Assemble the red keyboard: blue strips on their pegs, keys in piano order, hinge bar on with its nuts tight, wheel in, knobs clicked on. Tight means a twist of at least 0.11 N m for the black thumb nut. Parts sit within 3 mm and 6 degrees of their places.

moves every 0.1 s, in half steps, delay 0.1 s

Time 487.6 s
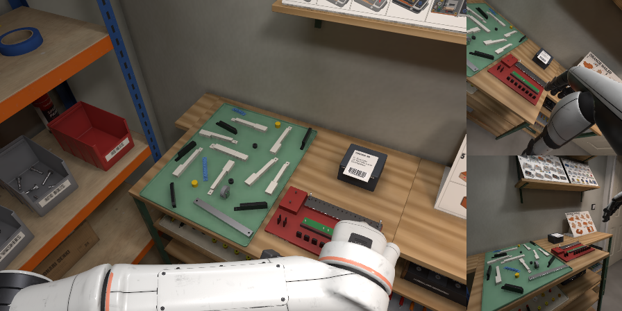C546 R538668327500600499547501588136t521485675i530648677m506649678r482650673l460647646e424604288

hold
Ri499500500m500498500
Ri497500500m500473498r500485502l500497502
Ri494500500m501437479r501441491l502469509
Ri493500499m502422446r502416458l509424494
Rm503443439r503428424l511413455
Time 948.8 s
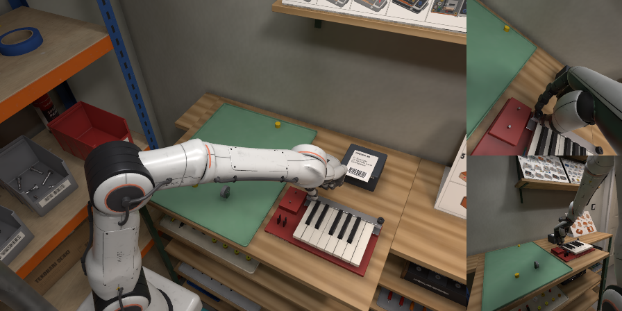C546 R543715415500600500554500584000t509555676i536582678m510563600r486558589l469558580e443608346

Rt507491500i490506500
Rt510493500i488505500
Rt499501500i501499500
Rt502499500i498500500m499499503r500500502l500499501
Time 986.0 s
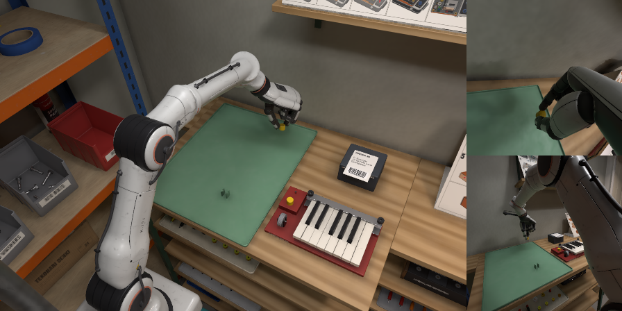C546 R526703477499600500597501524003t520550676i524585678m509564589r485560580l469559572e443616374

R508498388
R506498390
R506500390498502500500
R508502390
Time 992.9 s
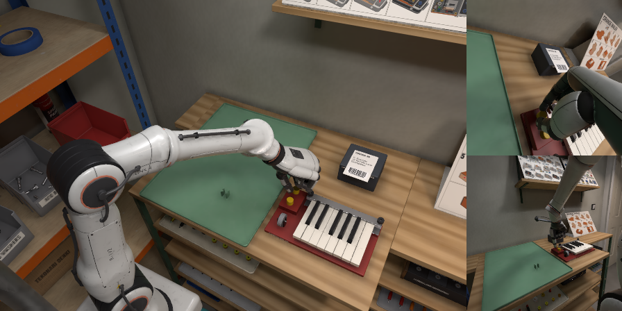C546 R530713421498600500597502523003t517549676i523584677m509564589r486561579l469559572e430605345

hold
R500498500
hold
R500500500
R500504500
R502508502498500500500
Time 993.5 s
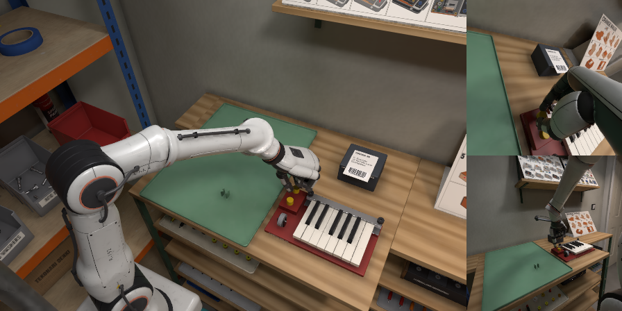C546 R530713421498600500597502523003t517549676i523584677m509564589r486561579l469559572e431605345

R502510500
R500510500
R500498498
hold
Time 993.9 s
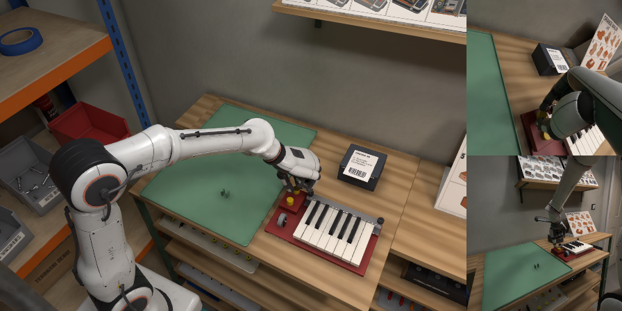C546 R531714421498600499597502523003t517549676i523584677m509564589r486561579l469559572e431605346

hold
R498500498
hold
hold
hold
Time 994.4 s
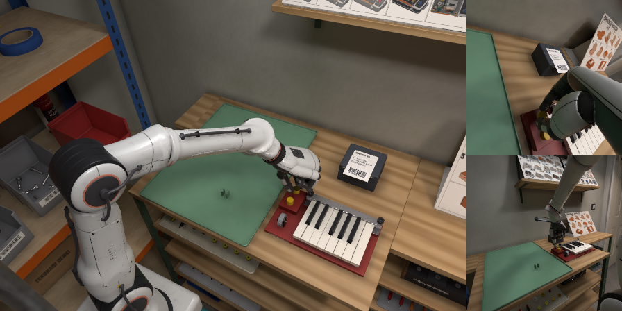C546 R531714421498600499597503522003t517549676i523584677m509564589r486561579l469559572e431605346

R498498498502500500500
R496498497
R498500496
R500504498
R500508498
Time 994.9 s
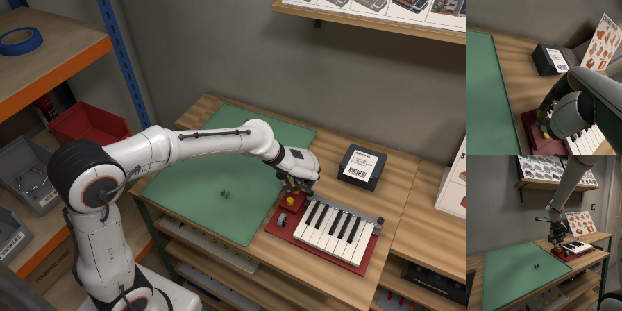C546 R530714421498600500597502523003t517549676i523584677m509564589r486561579l469559572e431605346

R500498498
hold
R500500500
hold
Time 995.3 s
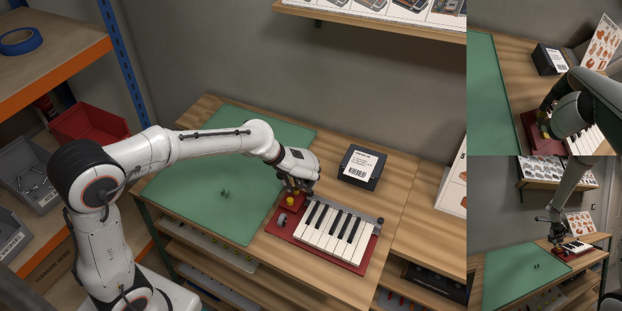C546 R530714421498600500597502522003t517549676i523584677m509564589r486561579l469559572e431605346

hold
hold
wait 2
R500498500
R500500500502500500500
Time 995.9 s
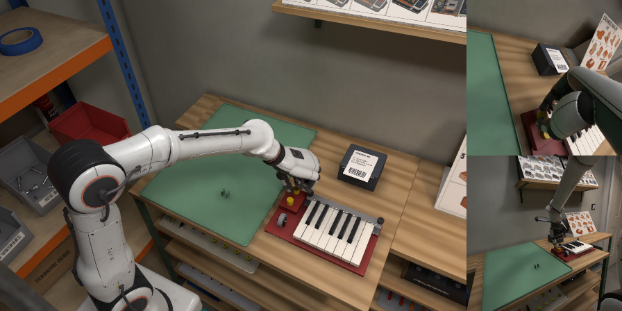C546 R530714421498600500597502522003t517549676i523584677m509564589r486561579l469559572e431605346

R500504500
R500508498
R500512498
R500498498
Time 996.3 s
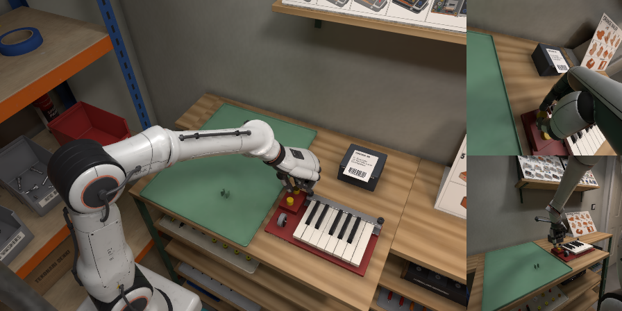C546 R531714421498600501597502523003t517549676i523584677m509564589r486561579l469559572e431605346

hold
hold
hold
hold
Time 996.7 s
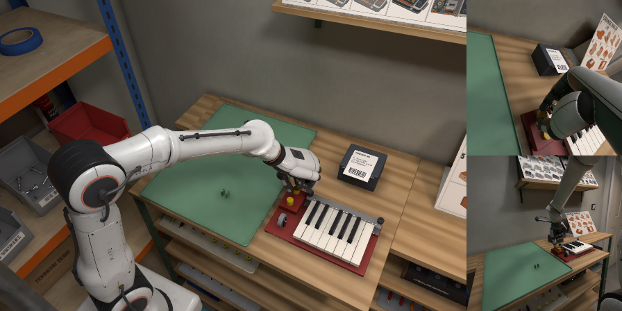C546 R531714421498600501597502523003t517549676i523584677m509564589r486561579l469559572e431605346

hold
R498498498
hold
R496498499498500500500
R498502498t503519494
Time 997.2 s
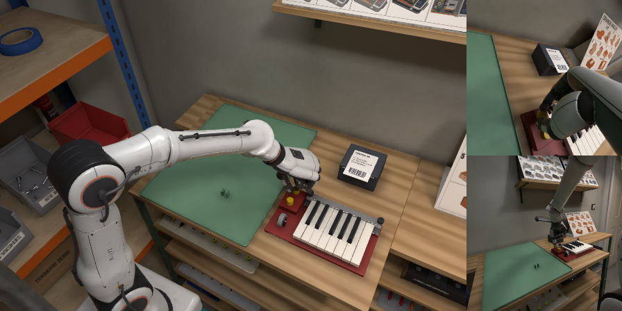C546 R530714421498600501597502522003t517549676i523584677m509564589r486561579l469559572e431605346

R500506498
R500510498
R500498498
R498498498
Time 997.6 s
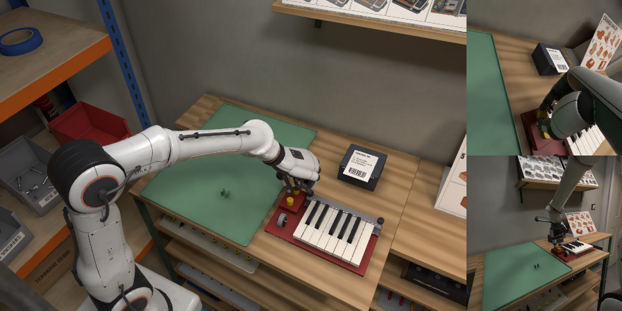C546 R530714421498600500597502522003t516549676i523584677m509564589r486561579l469559572e431605346

hold
hold
hold
hold
R500494500
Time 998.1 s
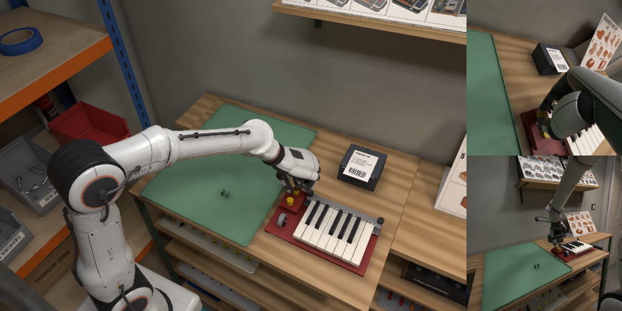C546 R530714421498600500597502522003t516550676i523584677m509564589r486561579l469559572e431605346

R500490500
R500490500
hold
hold
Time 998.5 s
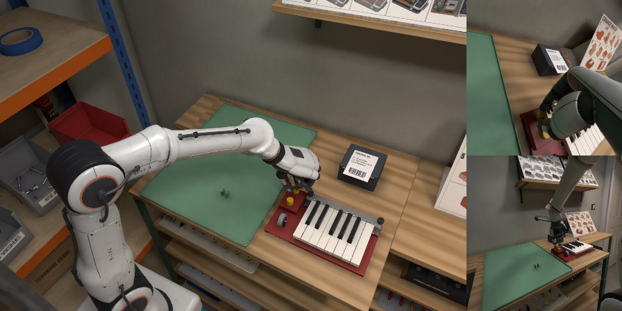C546 R530713421497600500597502523003t516550676i523584677m509564589r486561579l469559572e430605345

hold
R500500498
R500504500502500502500
R500506500
R500508500
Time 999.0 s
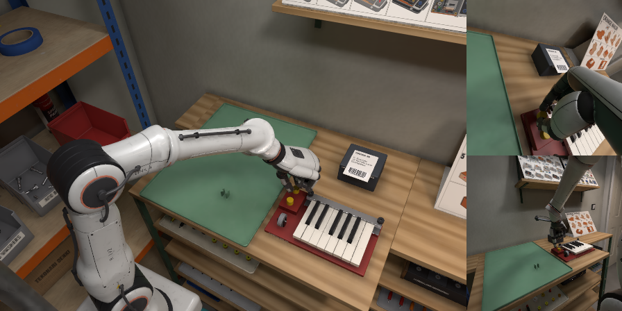C546 R530714421497600501597503523003t516550676i523584677m509564589r486561579l469559572e431605346

R498508498
R498508498
R500496498t506519494
hold
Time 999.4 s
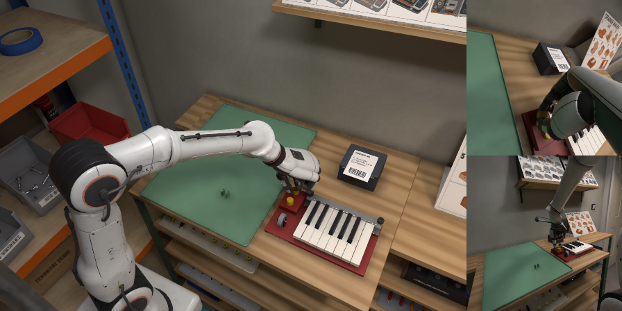C546 R530714421497600501597503523003t517549676i523584677m509564589r486561579l469559572e431605346

hold
hold
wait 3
R498500500
hold
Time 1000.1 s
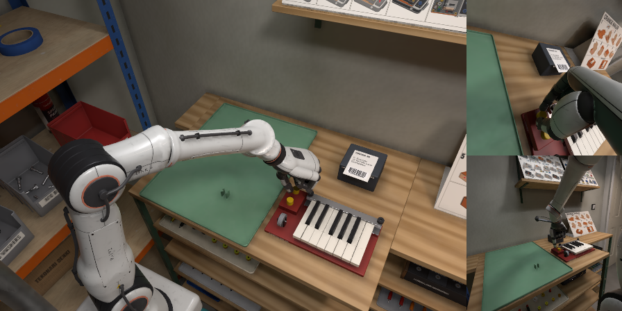C546 R530714421497600501597503522003t517549676i523584677m509564589r486561579l469559572e431605346

R498502498
R498502498
R498502500
hold
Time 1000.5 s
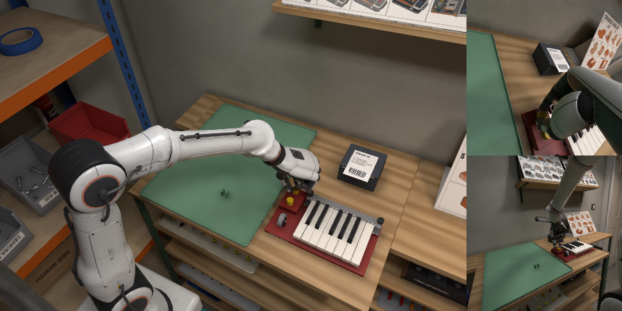C546 R530715421497600501597503522003t517549676i523584677m509564589r486561579l469559572e431605346

R500500500
R502500498t504519494
hold
R500500498
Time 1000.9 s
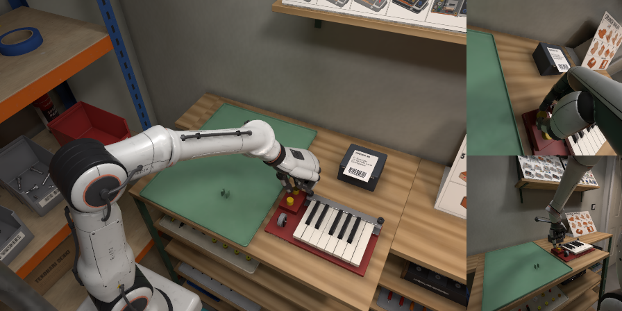C546 R531715421497600501597503523003t517549676i523584677m509564589r486561579l469559572e431605346

R499502496
hold
R498500496
R498502496
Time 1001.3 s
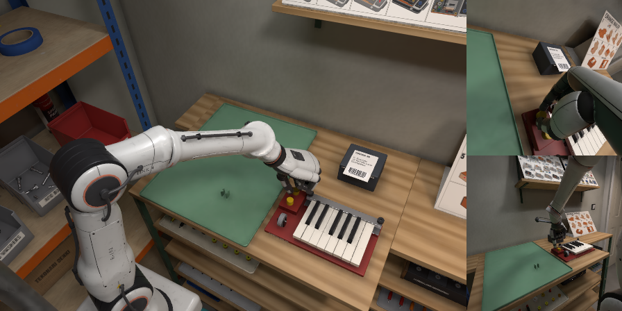C546 R530716421497600501597503523003t517549676i523584677m509564589r486561579l469559572e431605346

R498502498
R496502499
hold
R496500499
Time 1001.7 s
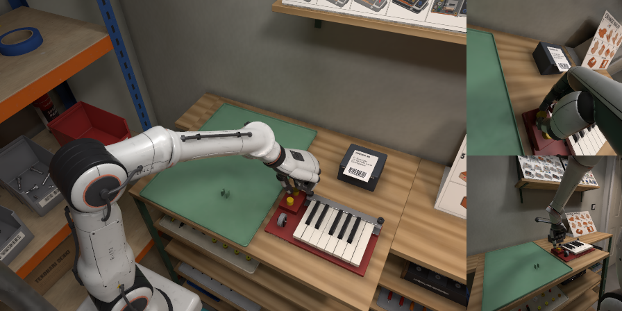C546 R530716421497600501597503523003t517550676i523584677m509564589r486561579l469559572e431605346

R496502501
R498502500
R500502502
hold
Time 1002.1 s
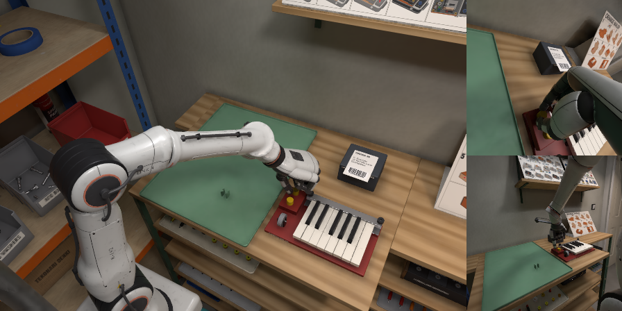C546 R530716421497600501597503523003t517550676i523584677m509564589r486561579l469559572e432605346

R500500498
R499500496
hold
hold
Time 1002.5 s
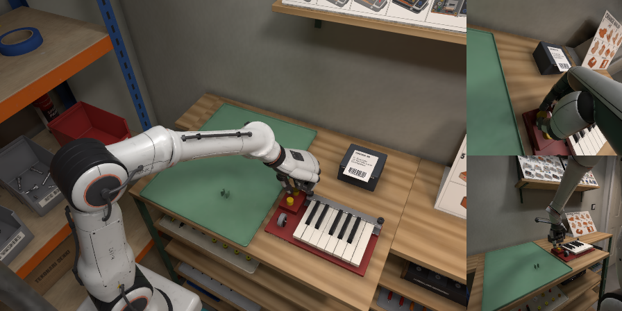C546 R530716421497600501597503523003t517550676i523584677m509564589r486561579l469559572e432605346

R500506498
R500510498
R500512498
R498516498
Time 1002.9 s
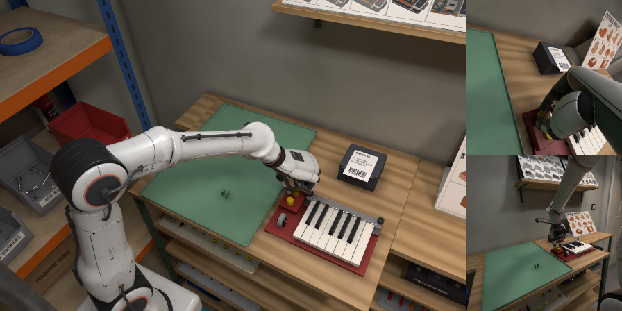C546 R530716421497600501597503523003t517550676i523584677m509564589r486561579l469559572e432605347

R498518498
R500520498
R500520498
R498518496t506519494i502485495
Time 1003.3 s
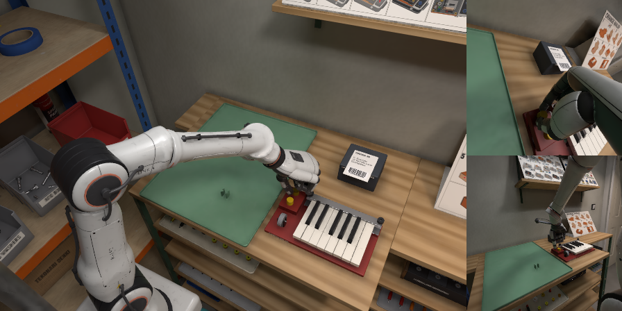C546 R530717421497600501597502523003t517549676i523583677m509564589r486561579l469559572e432605347

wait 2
R498512496
R498506496
R498502498
R498498498
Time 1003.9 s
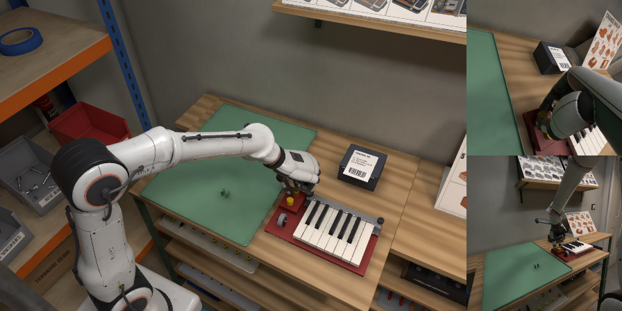C546 R530717421497600501597503523003t518549676i522584677m509564589r486561579l469559572e432605347

hold
R500498498
hold
hold
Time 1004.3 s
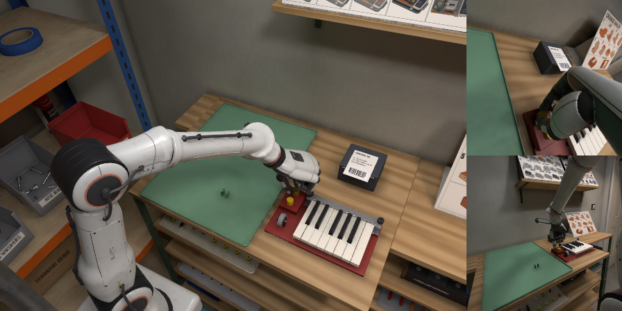C546 R530717421497600501597503523003t518549676i522584677m509564589r486561579l469559572e432605346

Rt503514496i502488496
R498496498t501505499i501496499
Rt500499500i500501500
R498496498t500499500
R500494498t500498500i499501500
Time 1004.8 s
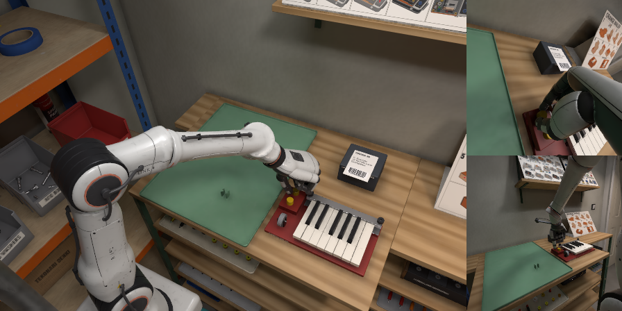C546 R530716421497600501597503523006t518548676i523586677m509564589r486561579l469559572e432605346

R500492498t500498500i499501500
R500476498t500496500i499503500
R498458498
R498454498t501496500i500503500m500500503r500499502l500499502
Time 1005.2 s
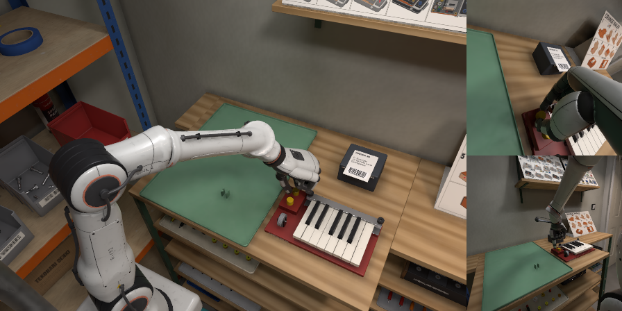C546 R530712421497600501597503522011t518544676i522589677m509564589r486561579l469559572e430605345

R498462500t502497500m500499507r500498506l501498505
R500480500t503498500i500502500m500496508r501498505l501496506
Rm500499509r501498509l501498507
Rr500500505
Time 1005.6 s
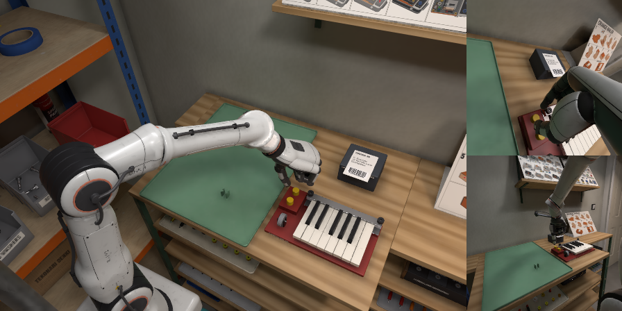C546 R530706421497600501597503522014t520541676i522592677m509561596r486559585l469556577e429604344

Rm499501506r499500505l500500504
R500494498t500495501i499504501m499499505r499500503
R498474498t500490501i499510501m500500503l500500502
R498450496t501485500i500514500m500501503r500499502l501500502
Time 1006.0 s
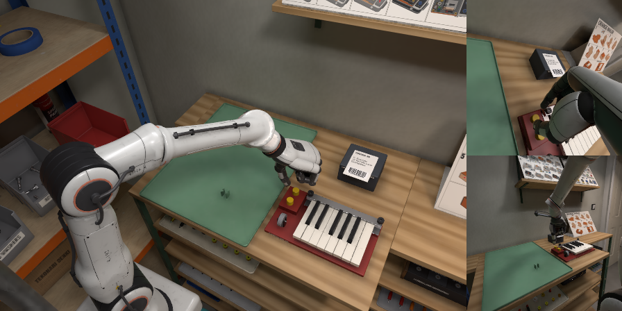C546 R530706421497600501597503522017t521539677i522594678m509561603r486558591l469556582e428604343

R498424486500502500500t501483500i500516500r500499502l501500502
R498410468500504500500
R496424438500506498500t500493500
R497446412498506498500i500502500
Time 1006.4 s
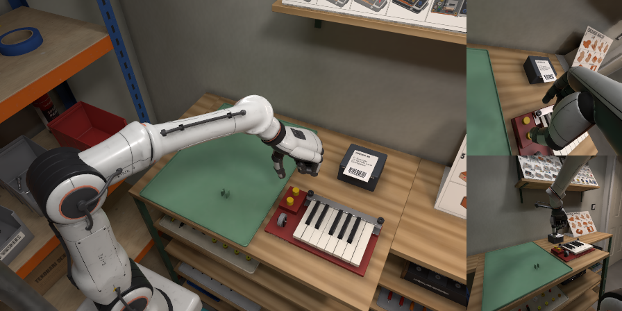C546 R530689416498600502598502520044t522522677i521611678m509562605r486557593l470556584e421604337

R497472396498508498500
R498488389498508498500
R498498391498508498500
R497500400496506499500
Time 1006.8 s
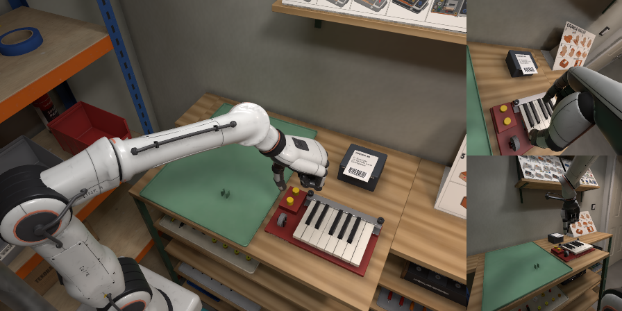C546 R530683394500600501599500515046t522520677i521612678m509562605r486557593l470556584e409604329

R498502422496504501500
R499502446
R500502472498502500500
hold
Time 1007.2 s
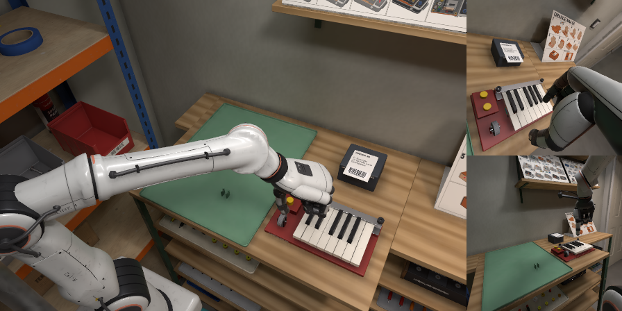C546 R529684379500600501599500512046t521520677i521612678m509562605r486557593l470556584e403605328

hold
hold
hold
hold
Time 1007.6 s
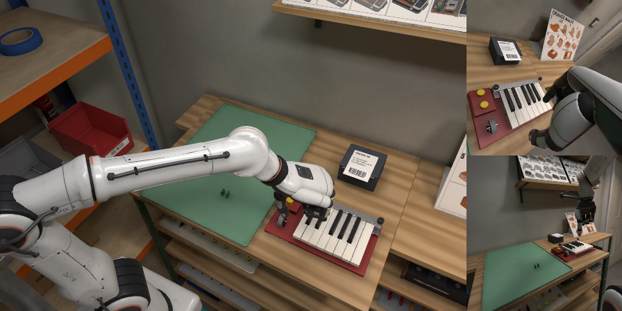C546 R529684378500600500599500512046t521520677i521612678m509562605r486557593l470556584e403605328

hold
hold
hold
hold
